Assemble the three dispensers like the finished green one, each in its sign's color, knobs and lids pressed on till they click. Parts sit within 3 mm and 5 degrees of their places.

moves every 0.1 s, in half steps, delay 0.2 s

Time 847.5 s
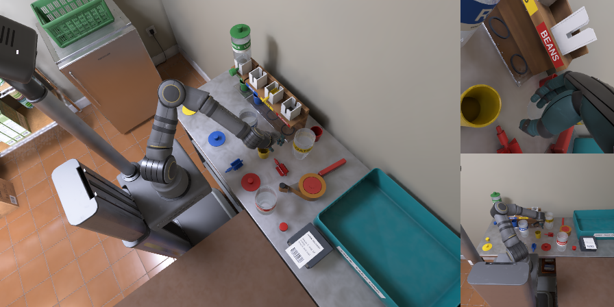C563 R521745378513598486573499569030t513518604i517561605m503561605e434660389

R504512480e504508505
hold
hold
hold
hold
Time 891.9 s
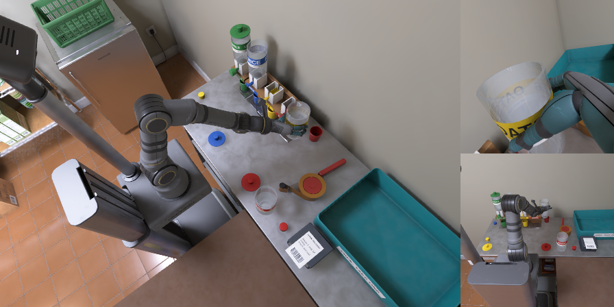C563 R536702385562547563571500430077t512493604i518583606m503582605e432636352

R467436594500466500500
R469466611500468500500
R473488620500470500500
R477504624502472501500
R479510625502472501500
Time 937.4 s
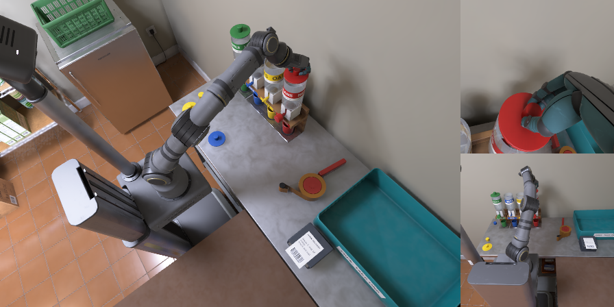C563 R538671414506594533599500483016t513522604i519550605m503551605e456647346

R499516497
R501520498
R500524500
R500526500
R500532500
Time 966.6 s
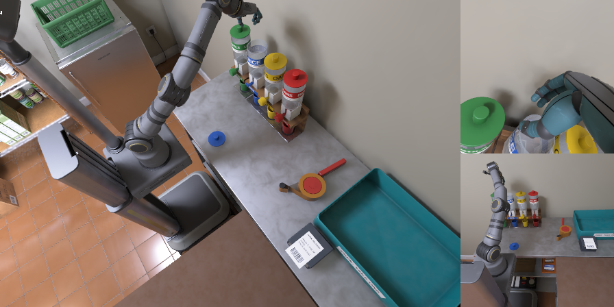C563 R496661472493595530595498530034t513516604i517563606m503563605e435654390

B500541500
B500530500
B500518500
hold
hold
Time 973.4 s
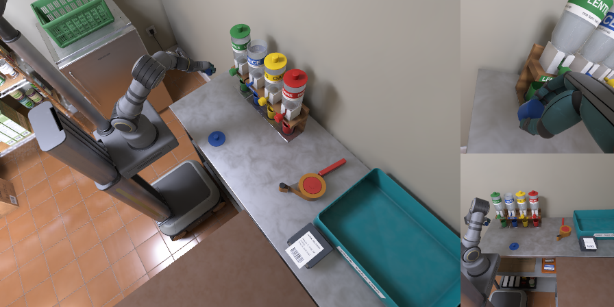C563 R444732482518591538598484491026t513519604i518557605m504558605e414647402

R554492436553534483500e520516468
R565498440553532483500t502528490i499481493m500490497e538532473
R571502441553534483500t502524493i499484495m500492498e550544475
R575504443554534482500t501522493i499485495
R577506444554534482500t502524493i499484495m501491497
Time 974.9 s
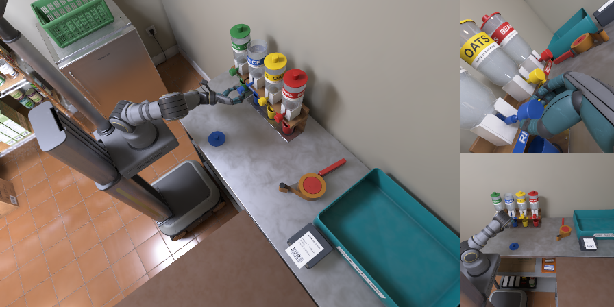C563 R485728444581501558558511419026t513518604i519557605m503558605e431671385

hold
hold
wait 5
R513500509500494500500
R524500518500490500500
R528498520500490500500
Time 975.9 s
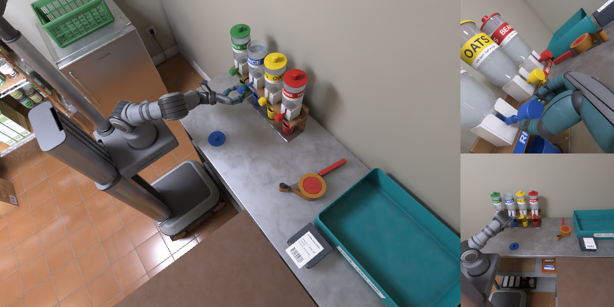C563 R485728444581500558558511419026t513518604i519557605m503558605e431671385

R523498517
R520500513
R520500513
R520500513
R520500513
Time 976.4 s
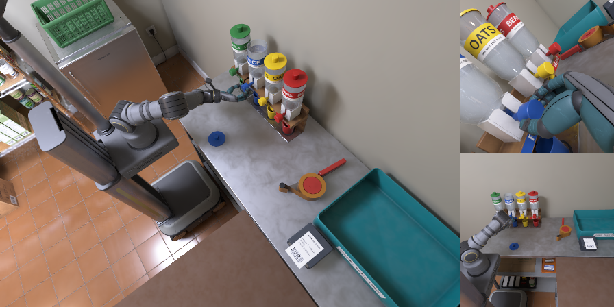C563 R490728448578500562562511422026t513518604i519557605m503558605e432671386

R518500512
R517500514t502525492i498485495m501492497
R517500514t502528490i498483494m501491497
R512500511t503531489i498482494
R502502505t504531488i499480493m500490497
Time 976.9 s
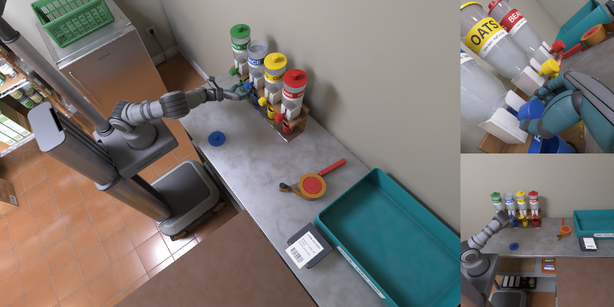C563 R493728450579500562561511422025t513519604i518556605m503557604e432673388

R492502498
R484502491t503531488
R479500488
R482498490t501524492i500483494m501492497
Rt501523493i500484495
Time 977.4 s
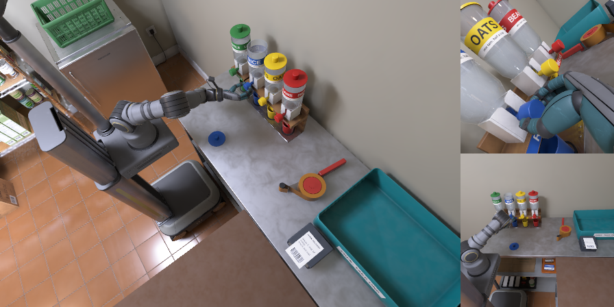C563 R492728450578501562562511422025t514519604i517557605m503557605e432672387

R494498494t501526491i499482494m501490496
Rt502529490i498480493m501489496
Rt502531488i498479492m501488495
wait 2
R500500500
R506500506
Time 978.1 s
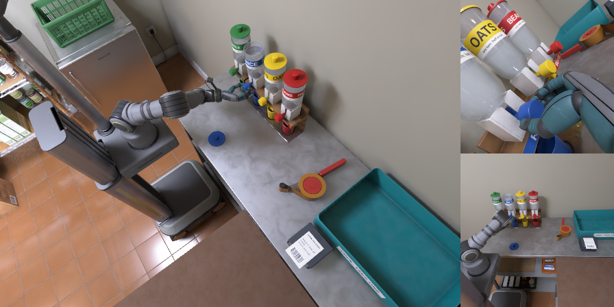C563 R490728449578500562562512422026t513519604i517557605m503558605e432671386

R506500506
R504500505500500500500t501524493i500484495m501491497
Rt500508499i500494499m500497500
Rt500499500i500501500m500501500
Rt500499500i499502500m500502500
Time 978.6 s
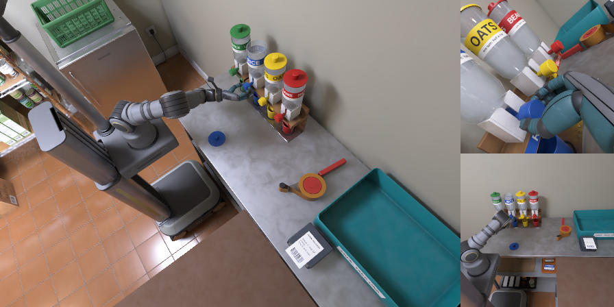C563 R491728449579500562561511422026t513519604i518557605m503558605e432672387

Rt500499500i499502500m500502500
Rt500499500i500502500m500502500
Rt500495499i500505500m500505500
Rt500494500i500509500m500507500
Rt500496500i500506500m501505500
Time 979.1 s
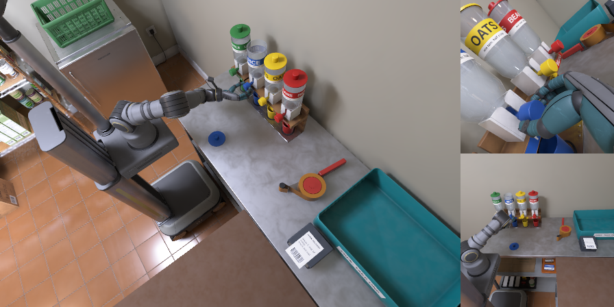C563 R491728450578500562562511422032t513516605i517560605m503561605e432672387

hold
R497498496t500502500i500498500m500499500
R479500484499500502500m500499500
R458504468496502507500
R444512453490508522500e479472468
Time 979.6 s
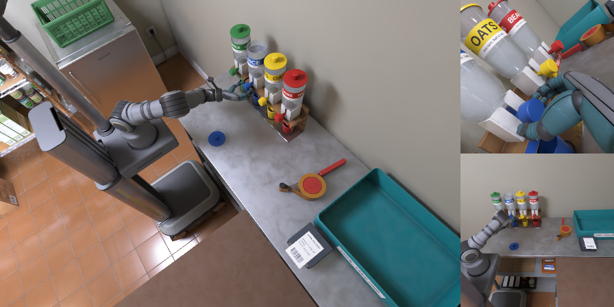C563 R491728449578500562562511422041t512512604i517566605m503566605e432672387

R441520445483514534500e473464462
R441524440478518545500e466458466
R441528440476518548500e464460474
R441530442476520548500e466460474
R442530443476518548500e467466477
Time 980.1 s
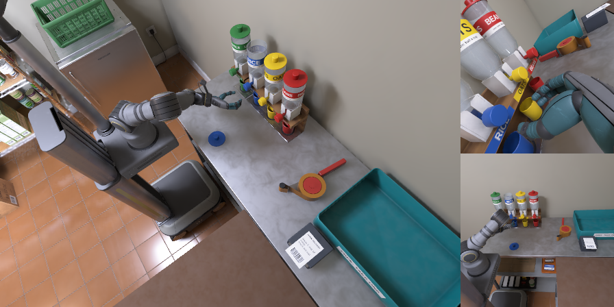C563 R478733437581525554552515416039t513513604i517565605m503566605e427665381

R442530443475518550500e468470480
R445530442475520550500e471474482
R445530442475520550500e476482482
R447530443476520548500
R447530443476518548500
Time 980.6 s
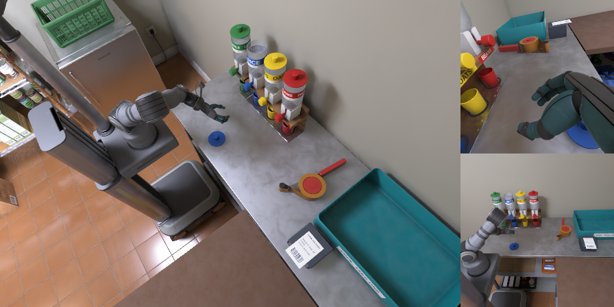C563 R464741423570563533532514406039t513513604i517565605m503566605e420657375

R447532443476518548500
R447532443476520548500e501508487
R450530445477518547500
R467520464484512533500
R486508483
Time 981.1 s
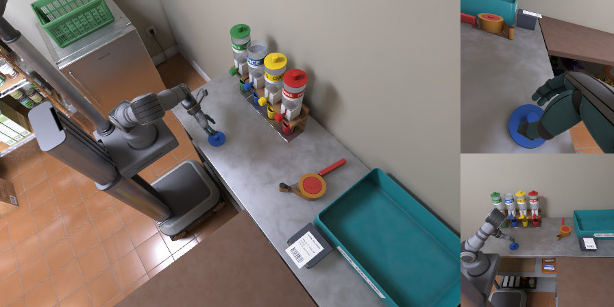C563 R451749409544589510514504401039t513513604i517565605m503566605e417656372

R497502496
hold
hold
hold
R511526501500502500500
R519552503
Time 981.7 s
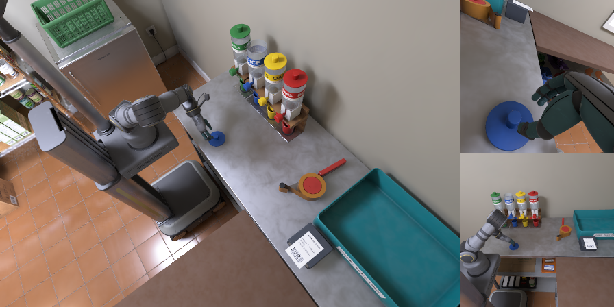C563 R447751405534594504510500401039t513513604i517565605m503566605e417657371

R525566505
R521558503e539546512
R513536501
hold
hold
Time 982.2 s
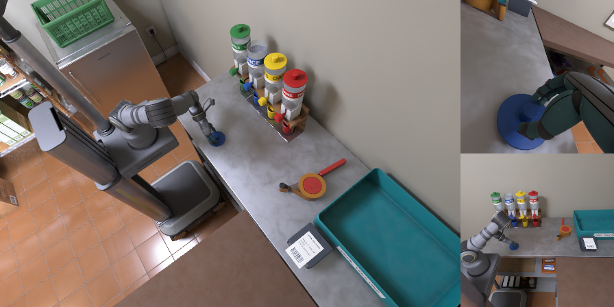C563 R451762406534594503509500400039t513513604i517565605m503566605e424664374

Rt500502500i501497500m500498500
Rt500505500i501495500m500495500
Ri500495500
Rt500504500i500495500m500495500
Rt500504500i500495500m500495500
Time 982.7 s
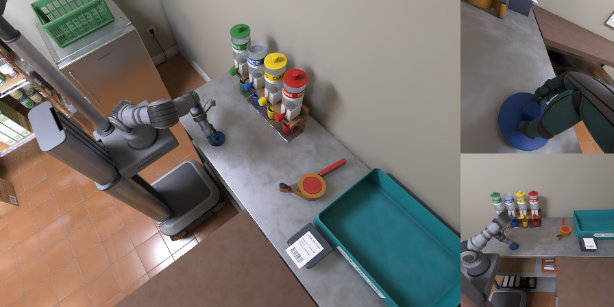C563 R452763406534594503509500400034t513516605i518562605m504563605e425666374

Rt500504500i500495500
Rt500504500i500495500m500495500
Rt500504500i500495500m500495500
Rt500500499i500494500
Rt500499500i500499500m500495500
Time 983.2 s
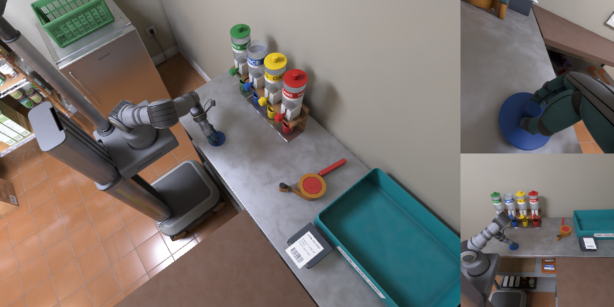C563 R452763406534594503509500400022t513521605i518554606m504557605e425666374

Rm500495500
Rm500495500
Rt500503500i500497499m499500500
Rt501513497i499491497m500498498
Rt502523493i499485495m500495497
Rt503528489i499482493m501492496
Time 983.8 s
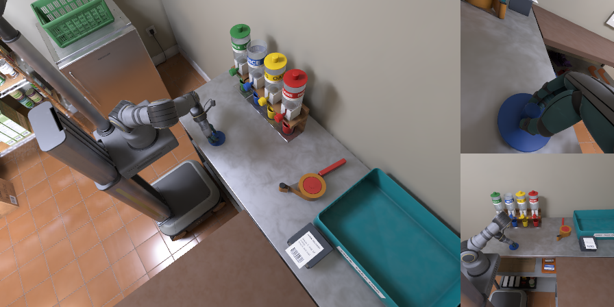C563 R452763406534594503509500400019t513520605i518552605m503552605e425666374

R502494501t503526490
R504466505500496500500t503526490i499482492m500491497
R510432508500490500500
R518406517500480500500e444438485
R528394524500472500500e436438483
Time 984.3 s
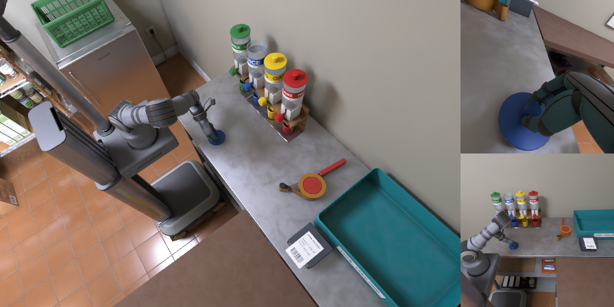C563 R452759407534594504511500401015t513523604i520551605m503552605e424665374

R535388531500466500500e433446481
R537386532500464500500e434454482
R536388534500464500500e439466478
R536388534500464500500e449478476
R536388534498464499500e460490473
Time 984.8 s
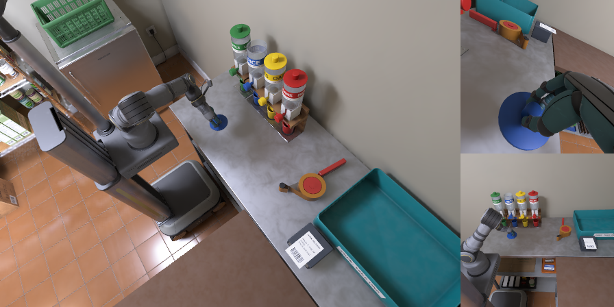C563 R459735413532594512534500406015t512523604i521550605m503551605e410651370

R537388532498464499500
R537388532500464500500
R537388532500464500500
R536388534500464500500t504525490i496482492m501490495
R538388535501464498500
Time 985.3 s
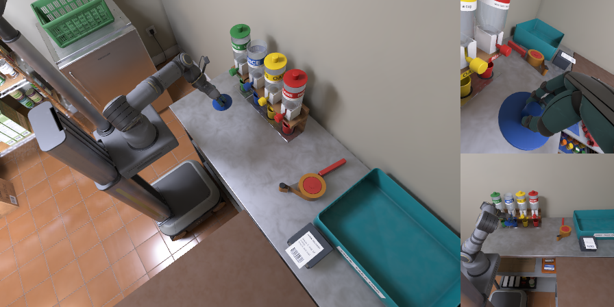C563 R467709421527594520559500419015t512523604i521550605m503551605e401648364

R541392538501464498500
R544394540500462500500t505525491i491484493m501489495
R552402547500462500500
R560412556500460500500
R571432566501460498500t506525490i493483491
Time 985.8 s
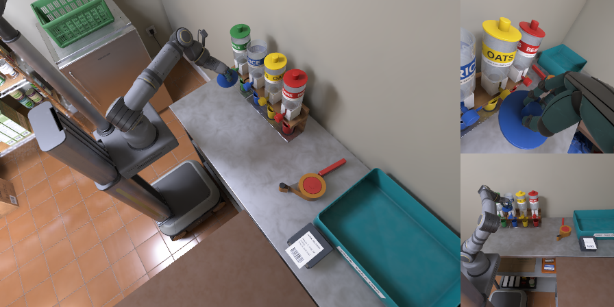C563 R476683429520594527580500440013t512524604i524546605m503552605e402649364

R579448576501460498500
R585468581501460498500
R588482585501462498500i499484492
R591492587501464498500i501485494
R584496583499466497500
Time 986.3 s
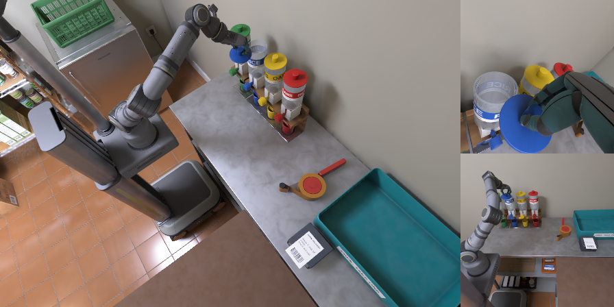C563 R492670446510594532595501468014t516523604i516549605m502550604e415652376

R558500557499478497500t499526490i498484492m501492496
R528502527
R507500504501498498500
Rt497519494i498488495m501494498
Rt496518494
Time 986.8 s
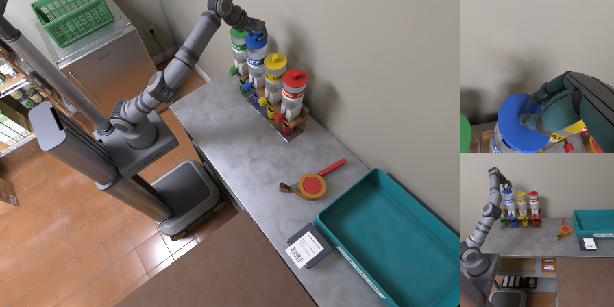C563 R506669459504594533599500486013t517523604i519548605m503550604e425659395

R501502503498500499500
R502512505486500492500i498489496m501494497
R501524507475500488500
R501526507476500489500
R500522504
